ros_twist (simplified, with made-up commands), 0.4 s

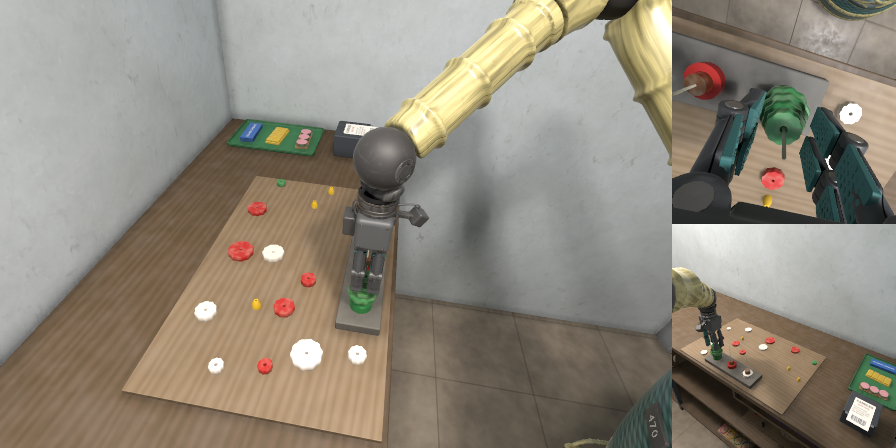R 640 -70 123, 0 0 -100, -27 96 0, 45. Camera 519 374 607, 30 -71 -64, -90 -43 5

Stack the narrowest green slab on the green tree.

twist: {linear: {x: 0.079, y: 0.005, z: 0.051}, angular: {x: 0.00, y: 0.00, z: 0.00}}
gripper: {position: 0.034}
